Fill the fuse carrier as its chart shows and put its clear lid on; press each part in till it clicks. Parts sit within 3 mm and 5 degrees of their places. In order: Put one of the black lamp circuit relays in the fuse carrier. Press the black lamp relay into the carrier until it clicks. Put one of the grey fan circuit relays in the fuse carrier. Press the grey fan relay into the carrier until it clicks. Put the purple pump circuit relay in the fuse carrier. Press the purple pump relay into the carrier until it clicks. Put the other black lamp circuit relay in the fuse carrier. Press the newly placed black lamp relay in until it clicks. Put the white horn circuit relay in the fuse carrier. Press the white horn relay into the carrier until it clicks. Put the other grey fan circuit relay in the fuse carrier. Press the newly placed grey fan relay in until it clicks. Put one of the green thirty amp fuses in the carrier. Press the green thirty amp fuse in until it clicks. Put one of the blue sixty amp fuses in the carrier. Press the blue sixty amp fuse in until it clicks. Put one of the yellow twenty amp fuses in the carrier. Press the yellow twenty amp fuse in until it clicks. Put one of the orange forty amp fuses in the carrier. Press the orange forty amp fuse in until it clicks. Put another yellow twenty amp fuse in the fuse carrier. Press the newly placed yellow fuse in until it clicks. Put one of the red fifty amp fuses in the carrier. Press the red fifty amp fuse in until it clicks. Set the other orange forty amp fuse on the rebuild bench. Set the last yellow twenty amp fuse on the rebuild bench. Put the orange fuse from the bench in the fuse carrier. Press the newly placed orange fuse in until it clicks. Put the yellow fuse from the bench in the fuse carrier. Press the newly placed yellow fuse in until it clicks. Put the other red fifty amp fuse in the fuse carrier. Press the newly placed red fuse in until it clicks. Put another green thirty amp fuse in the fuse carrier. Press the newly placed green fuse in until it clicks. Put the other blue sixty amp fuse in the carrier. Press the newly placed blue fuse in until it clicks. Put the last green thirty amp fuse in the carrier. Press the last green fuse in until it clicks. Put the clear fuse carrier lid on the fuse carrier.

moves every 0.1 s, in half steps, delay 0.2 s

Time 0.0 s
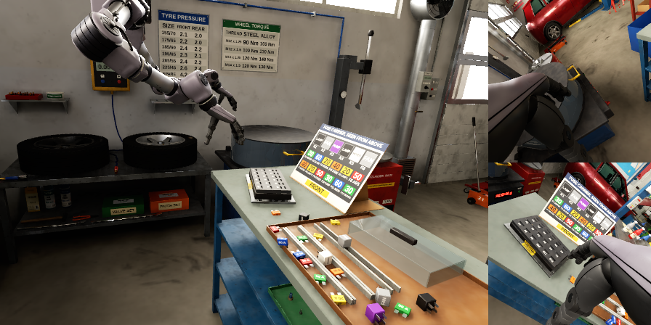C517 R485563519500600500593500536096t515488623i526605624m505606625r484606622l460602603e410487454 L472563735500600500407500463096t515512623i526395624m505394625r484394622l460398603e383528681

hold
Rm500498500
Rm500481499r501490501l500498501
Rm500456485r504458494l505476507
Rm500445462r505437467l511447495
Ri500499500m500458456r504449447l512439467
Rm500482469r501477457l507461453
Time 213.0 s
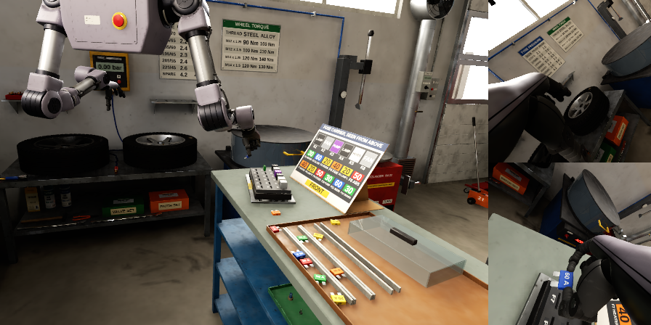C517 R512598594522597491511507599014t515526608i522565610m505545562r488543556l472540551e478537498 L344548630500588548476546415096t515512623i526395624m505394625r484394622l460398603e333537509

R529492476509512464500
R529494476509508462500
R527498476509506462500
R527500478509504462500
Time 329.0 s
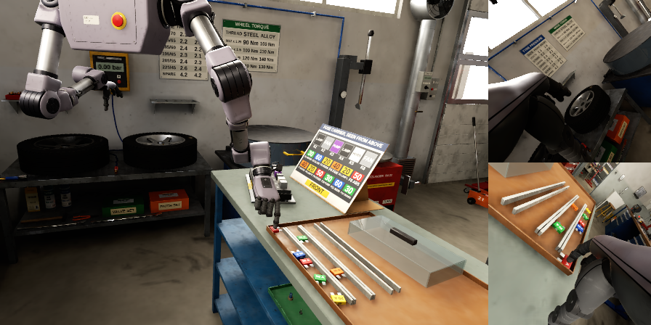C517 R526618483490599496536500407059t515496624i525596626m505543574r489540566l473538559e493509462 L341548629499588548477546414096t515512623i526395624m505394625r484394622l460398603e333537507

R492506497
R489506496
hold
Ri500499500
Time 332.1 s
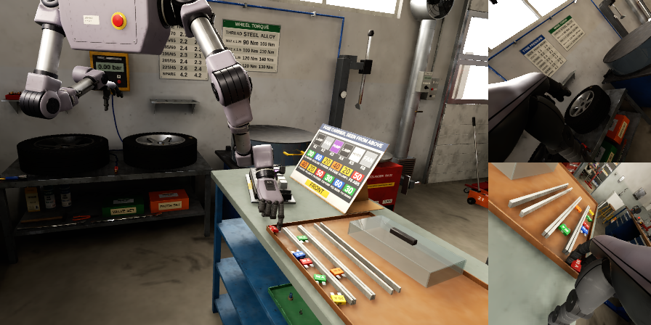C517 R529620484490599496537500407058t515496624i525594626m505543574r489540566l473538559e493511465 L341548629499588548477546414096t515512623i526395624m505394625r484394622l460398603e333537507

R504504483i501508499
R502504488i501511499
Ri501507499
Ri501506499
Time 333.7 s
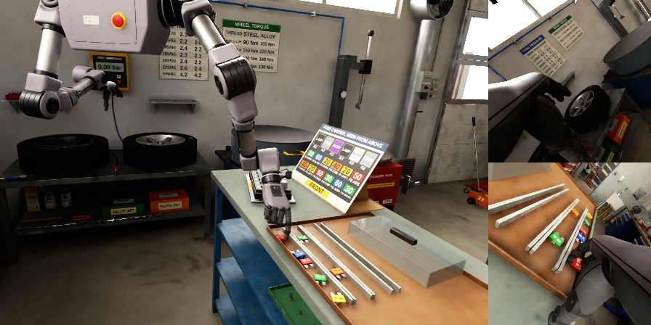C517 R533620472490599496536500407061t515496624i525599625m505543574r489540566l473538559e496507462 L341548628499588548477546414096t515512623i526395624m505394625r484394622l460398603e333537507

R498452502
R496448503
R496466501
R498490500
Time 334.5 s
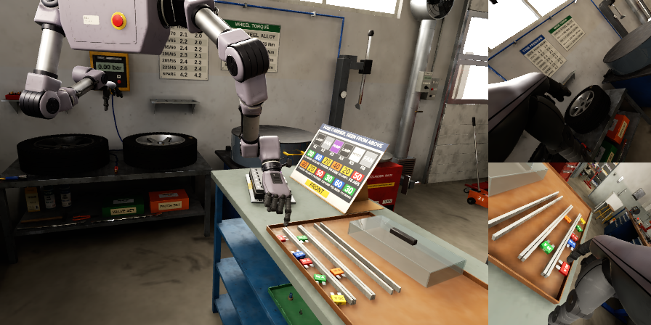C517 R533610473490599496536500407059t515496624i525597626m505543574r489540566l473538559e503495459 L341548629499588548477546414096t515512623i526395624m505394625r484394622l460398603e333537507

R514534429484524516500t500508498i499492498
R513530434486524516500t500510493i499490494
R508516456490516512500t500511488i499490489
Rt500511486i499491487
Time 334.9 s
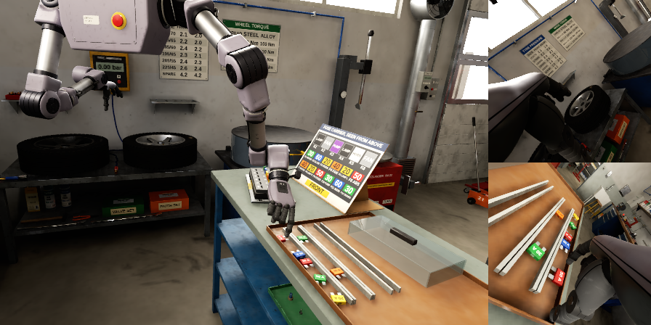C517 R535615462480598490525495403049t515503624i524589625m505543574r489540566l473538559e503499462 L341548628499588548477546414096t515512623i526395624m505394625r484394622l460398603e333537507

R500500498t500510490i499491490
Rt500503498i500496498
Rt500502500i500498500m500500499r500500499l500500499
Rt500504499i500501499m500500499r500501500l500500501
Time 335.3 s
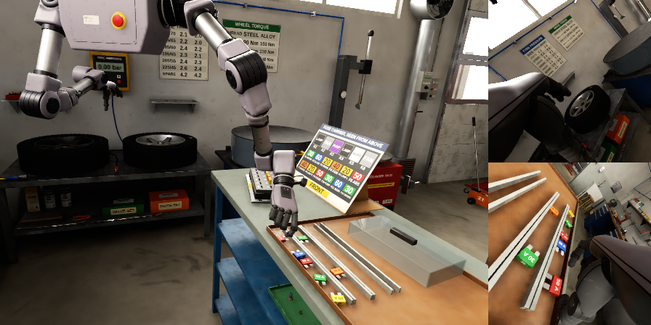C517 R535616458476596488520493402029t515517609i524576611m505543574r489540566l473538559e503502464 L341548629499588548477546414096t515512623i526395624m505394625r484394622l460398603e333537507

Rt500502498i500498497m500501500r500500501l500500501
Ri500498498m500500501r500500501
Rt500501499i500496499
R500504500500502498500t500502500i500498500m500499500r500500499l500500499
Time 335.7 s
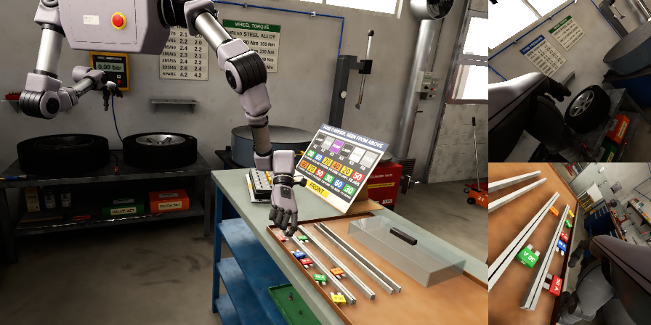C517 R535616458476596488520493402026t515519609i523575610m505544574r489540566l473538560e503503464 L341548629499588548477546414096t515512623i526395624m505394625r484394622l460398603e333537507

R500508500500504498500t501500500i500500501
R500512500t500501500i500499500
R500516500500502500500t500503499i500496499m500500499r500500499l500500499
R500522500t500501500i500499500m500501500r500500501l500500501
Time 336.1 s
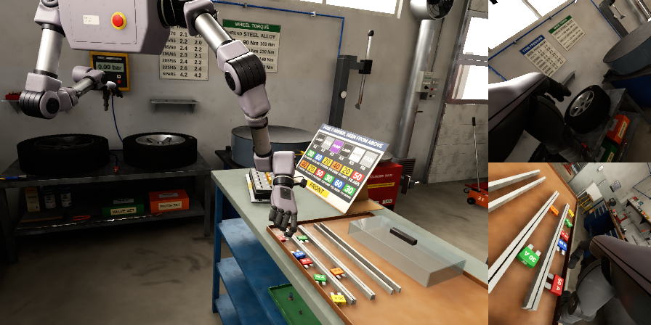C517 R535617458477597488519492402024t516520608i523573610m505543574r489540566l473538559e502504465 L341548629499588548477546414096t515512623i526395624m505394625r484394622l460398603e333537507

R500526500r500500501
R500526500l500500501
R498520502
R500514500
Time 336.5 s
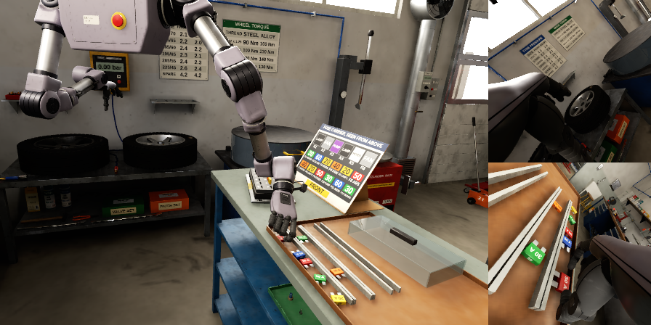C517 R535622458477597488518492402022t516521608i523572610m505544574r489540566l473538560e500508467 L341548629499588548477546414096t515512623i526395624m505394625r484394622l460398603e333537507

R500510500
R500508498
hold
hold
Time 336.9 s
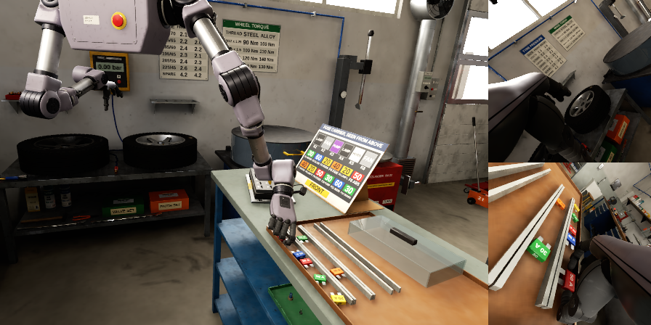C517 R535624458477597488518493402022t515521608i523572610m505544574r489540566l473538560e498512469 L342548629499588548477546414096t515512623i526395624m505394625r484394622l460398603e333537507

Rt501502501i500498500
Rt501505501i500495500
hold
Ri499495500
Ri500495500
hold
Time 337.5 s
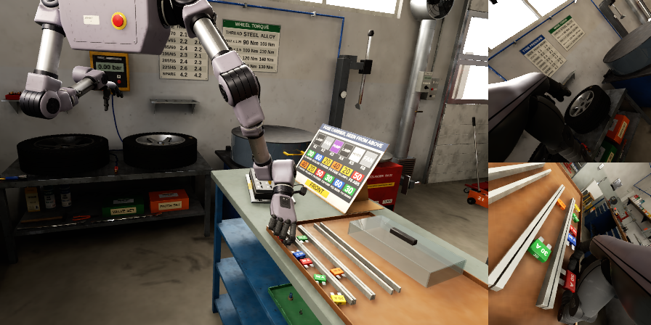C517 R535624458477597489518493402020t514522608i523568609m505544574r489540566l473538560e498512469 L342548629499588548477546414096t515512623i526395624m505394625r484394622l460398603e333537507

Rt502499501i500495501
Ri500496501
Ri500495500
Ri500495500
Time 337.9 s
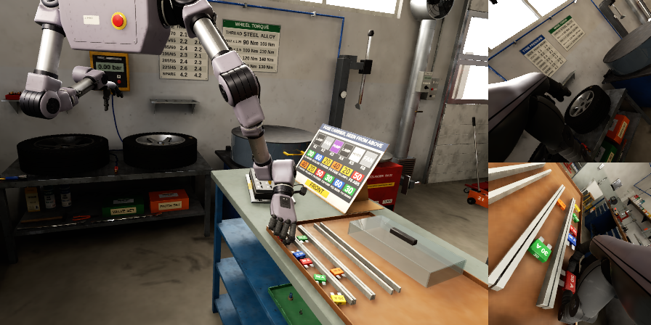C517 R536624458477597489519493402018t514522608i522564609m505544574r489540566l473538560e498512469 L342548629499588548477546414096t515512623i526395624m505394625r484394622l460398603e333537507

Rt502501500i500499499
Rt502504500i500498499m500500499r500500499l500500499
Rt502506499i500496497m500500497r500500497l500500497
Rt502507499i500494497
R497504496t502505499m500500497r500500497l500500497
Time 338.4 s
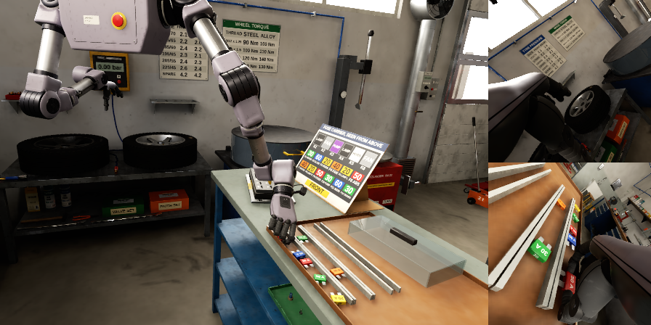C517 R535624458477597489519493402016t514523607i522563609m505544574r489540566l473538559e498512469 L342548629499588548477546414096t515512623i526395624m505394625r484394622l460398603e333537507

R497500496i499492498m500500497r500500497l500500498
R497492496m500500497r500500497l500500498
R497482496
R499470496t500503499i499493497m500500497r500500497l500500498
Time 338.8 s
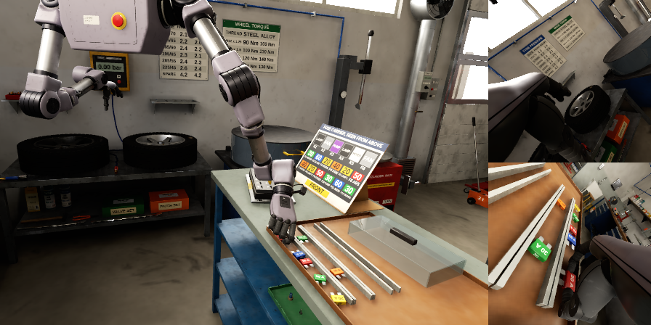C517 R535624458477597489518493402014t515525608i522563610m505544570r489540562l473538556e498512469 L341548629499588548477546414096t515512623i526395624m505394625r484394622l460398603e333537507

R500458498i500492496m500500497l500501498
R500454498m500500497r500501497l500501498
R500472500m500500497l500501498
Rt501504498r500501498l500501498
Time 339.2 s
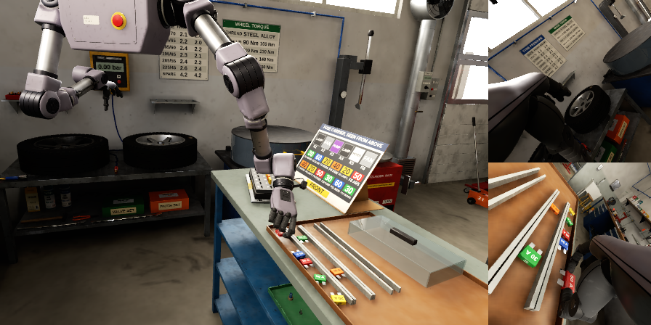C517 R535617458477597488518492402014t515525609i522563610m505544566r489540559l473538554e501505465 L341548628499588548477546414096t515512623i526395624m505394625r484394622l460398603e333537507

R498500502t500502499i499493497m500501498r500501499
Rt500500499i500495498r500502499l500501499
Ri500496498m500500501r500501501l500500501
R505498507500498500500i500495498m500499503r500500502
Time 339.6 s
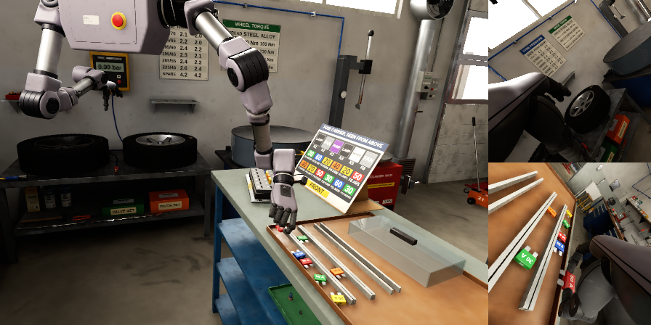C517 R535615458477597488518492402015t514525609i522563610m505545563r488542556l472539551e504501464 L341548629499588548477546414096t515512623i526395624m505394625r484394622l460398603e333537507

R522488529496488503500l500500502
R542476553495478505500r500499502l500500501
R555468571493472505500
R560468578492470503500
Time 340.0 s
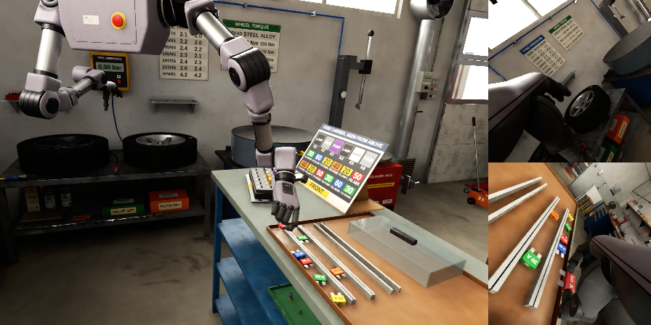C517 R538613461477596486524491403015t514524609i522563610m505544566r488542558l472539553e505501465 L341548628499588548477546414096t515512623i526395624m505394625r484394622l460398603e333537507

R561476584494468503500
R559484586496468503500m500500501
R560492590498470500500
R558498591500472500500i500495498
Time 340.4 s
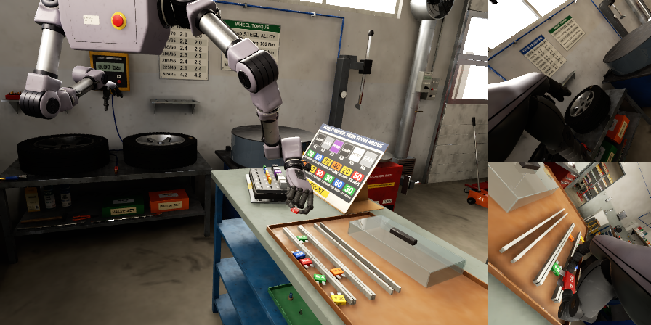C517 R550607477478595476544488411015t514524609i522563610m505544566r488541559l472539553e511502471 L341548628499588548477546414096t515512623i526395624m505394625r484394622l460398603e333537507

R556506593504472499500t501502499i500495497m500500499r500500499
R554510593506470499500t501503499i500494497m500500498l500500499
R552514592506472497500t501504499i500493497m500500497r500501498
R549516590506472497500t500504498m500501498r500501498l500501498
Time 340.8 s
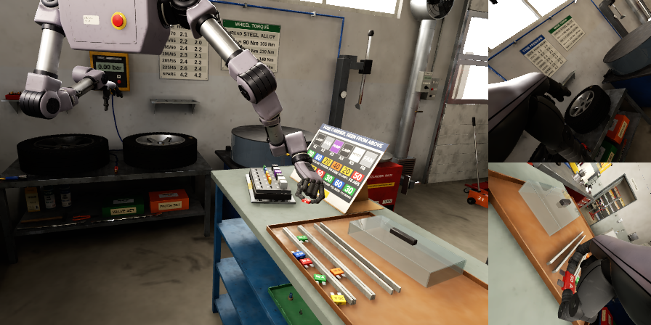C517 R562607496483595473561489422015t514524609i522563610m505544566r488541559l472539553e511510481 L341548629499588548477546414096t515512623i526395624m505394625r484394622l460398603e333537507

R548518594506472497500t500505497i499492496m500501498
R543520591506472497500t500504498r500501499
R539522587506474497500
R532528570506478497500
